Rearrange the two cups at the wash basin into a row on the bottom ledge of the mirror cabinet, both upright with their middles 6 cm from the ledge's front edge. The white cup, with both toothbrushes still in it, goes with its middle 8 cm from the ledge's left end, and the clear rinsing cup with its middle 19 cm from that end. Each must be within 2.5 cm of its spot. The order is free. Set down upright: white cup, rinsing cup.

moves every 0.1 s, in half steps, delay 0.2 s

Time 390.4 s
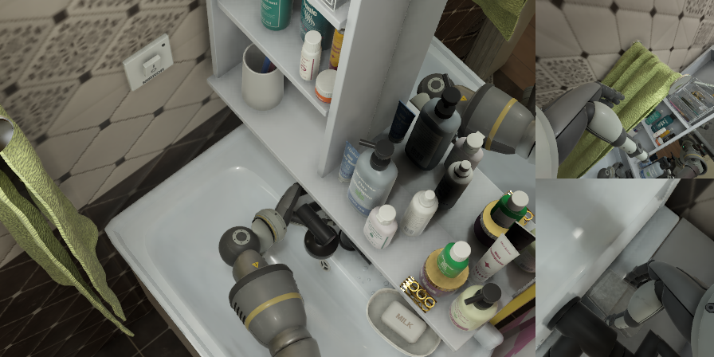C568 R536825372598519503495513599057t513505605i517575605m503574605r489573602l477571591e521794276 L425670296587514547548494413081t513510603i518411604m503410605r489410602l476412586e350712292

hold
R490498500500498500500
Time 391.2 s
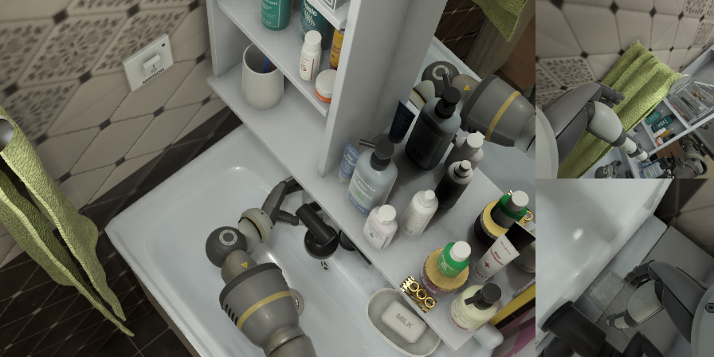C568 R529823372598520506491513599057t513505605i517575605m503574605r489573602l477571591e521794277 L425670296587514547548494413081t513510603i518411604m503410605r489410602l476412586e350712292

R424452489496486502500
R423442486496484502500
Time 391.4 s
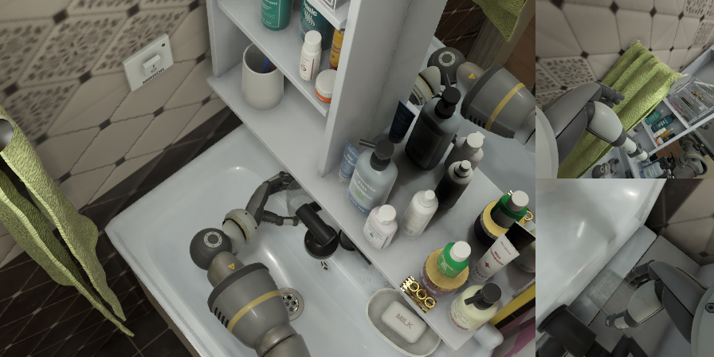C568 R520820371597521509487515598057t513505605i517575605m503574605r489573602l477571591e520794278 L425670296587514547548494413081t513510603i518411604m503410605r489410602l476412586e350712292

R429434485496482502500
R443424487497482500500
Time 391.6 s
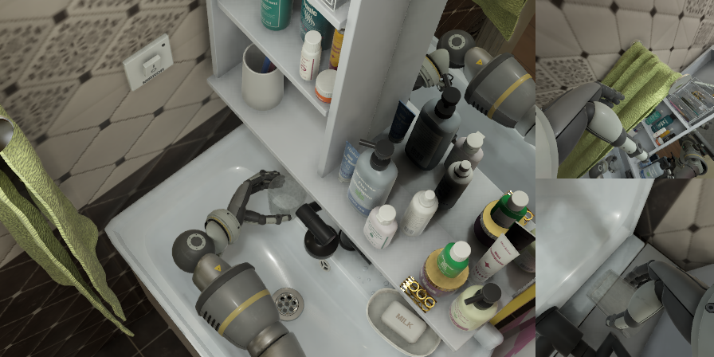C568 R512815370597521514482516597057t512505605i517575605m503574605r490573602l477572592e519794278 L425670296587514547548494413081t513510603i518411604m503410605r489410602l476412586e350712292

R458414488498482499500e515472513
R472404490498484499500e520464514
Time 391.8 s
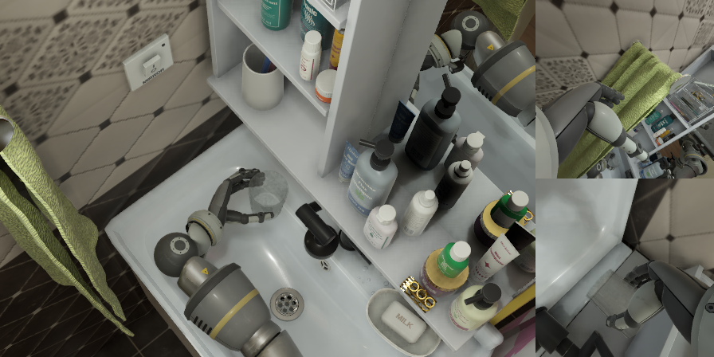C568 R504808369595522521475517595057t512505604i517575605m503574605r490573602l477572592e519793279 L425670296587514547548494413081t513510603i518411604m503410605r489410602l476412586e350712292

R485400493500486500500
R493400496500486500500t500513499l500501500
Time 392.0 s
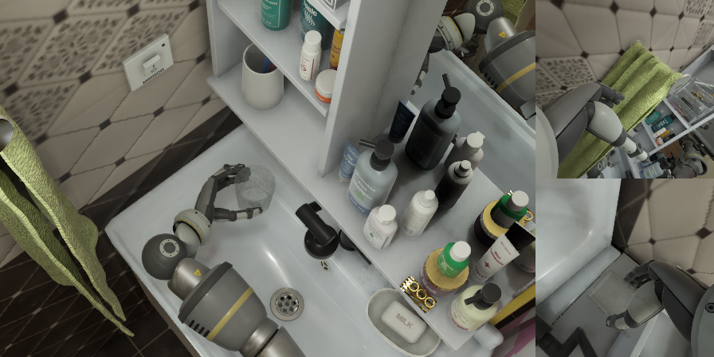C568 R499798368594522527468518593057t512505604i517575605m503574605r490573602l477572592e521790281 L425670296587514547548494413081t513510603i518411604m503410605r489410602l476412586e350712292

R501400498500488500500
R511404506500488500500
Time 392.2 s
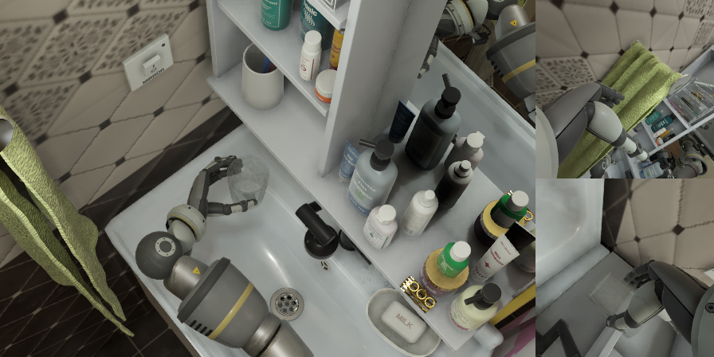C568 R497787367592522533463518591057t512505604i517575605m503574605r490573602l477572592e523786282 L425670296587514547548494413081t513510603i518411604m503410605r489410602l476412586e350712292

R520414514500490500500
R533442522500492500500
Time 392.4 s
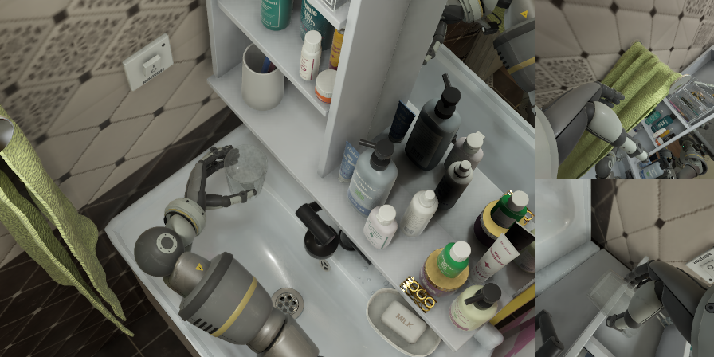C568 R497776367590522537459518589057t512505604i517575605m503574605r490573602l477573592e524782283 L425670296587514547548494413081t513510603i518411604m503410605r489410602l476412586e350712292

R546470533500494500500
R553488539500496500500
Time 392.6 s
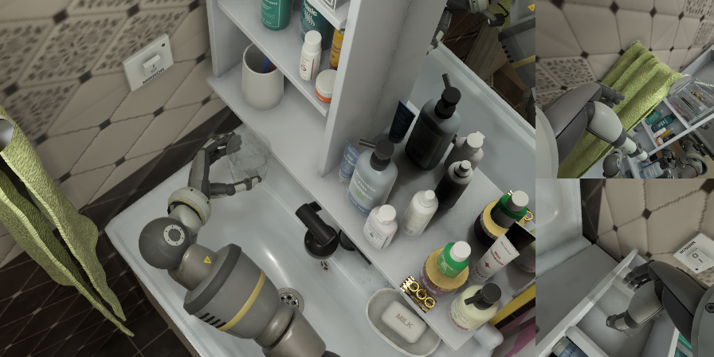C568 R498766368589522541455519587057t512505604i517575605m503574605r490573602l477573592e526778285 L425670296587514547548494413081t513510603i518411604m503410605r489410602l476412586e350712292

R556496539
R553500536500498500500t501513500r499498500
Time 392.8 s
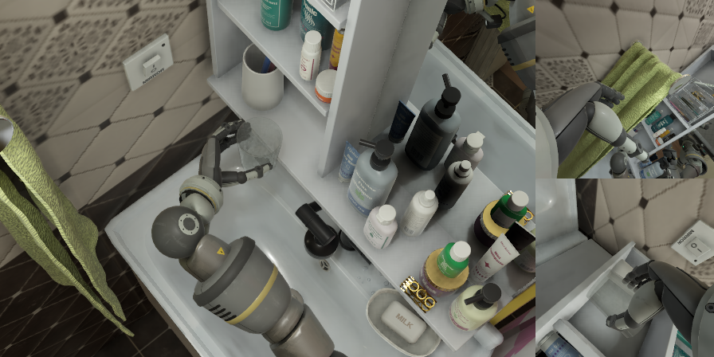C568 R503763372588522543453519586057t512505604i517575605m503574605r490573602l477573592e528775284 L425670296587514547548494413081t513510603i518411604m503410605r489410602l476412586e350712292

R548504532
R544508526
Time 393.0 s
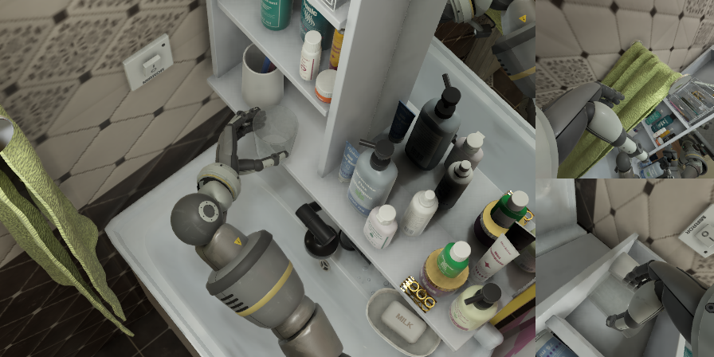C568 R510762376587522543452519586057t512505604i517575605m503574605r490573602l477573592e530774283 L425670296587514547548494413081t513510603i518411604m503410605r489410602l476412586e350712292

R536512522
R526514516
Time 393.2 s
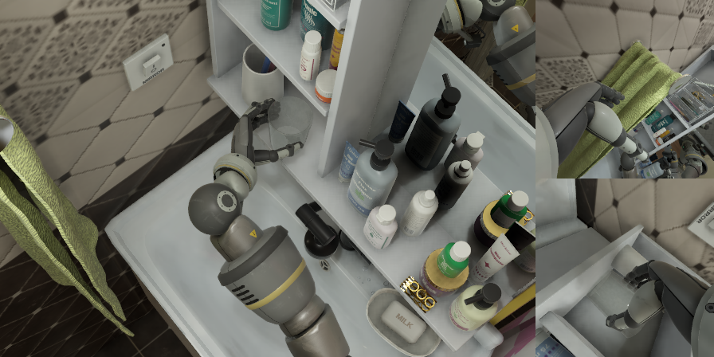C568 R515762380587522544452519586057t513505604i517575605m503574605r489573602l477573592e531773282 L425670296587514547548494413081t513510603i518411604m503410605r489410602l476412586e350712292

R515516510
R508516506
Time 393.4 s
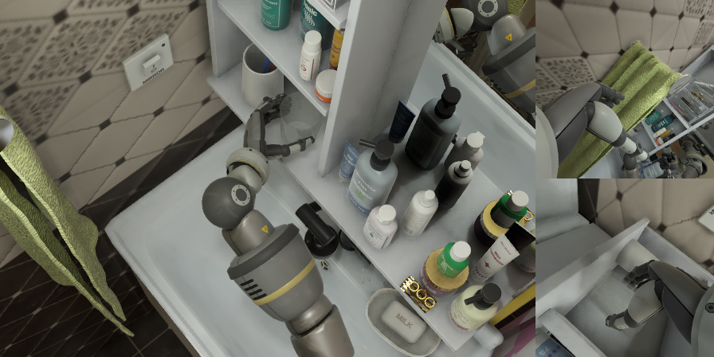C568 R519764383587522544452519586057t513505604i517575605m503574605r489573602l477573592e531772282 L425670296587514547548494413081t513510603i518411604m503410605r489410602l476412586e350712292

R503512503
R500508500
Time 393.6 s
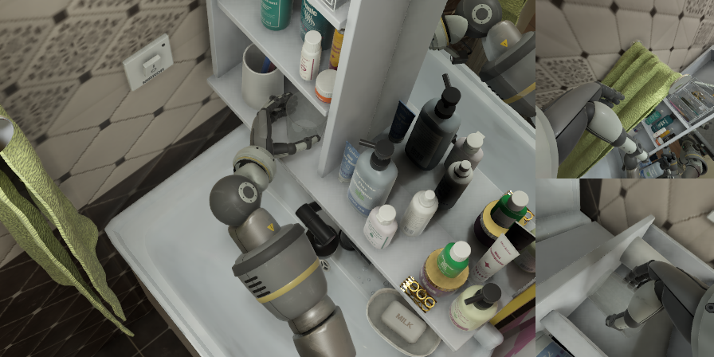C568 R521766384587522544452519586057t513505605i517575605m503574605r489573602l477573592e531773281 L425670296587514547548494413081t513510603i518411604m503410605r489410602l476412586e350712292

hold
hold
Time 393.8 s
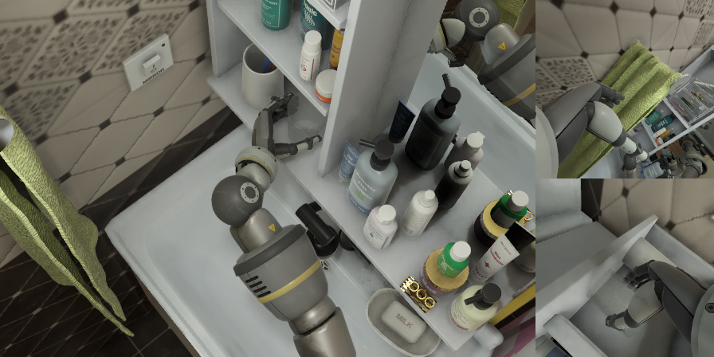C568 R522767384587522544452519586057t513505605i517575605m503574605r489573602l477573592e531773281 L425670296587514547548494413081t513510603i518411604m503410605r489410602l476412586e350712292

hold
Rt500507500i500497500m500498500r500499500
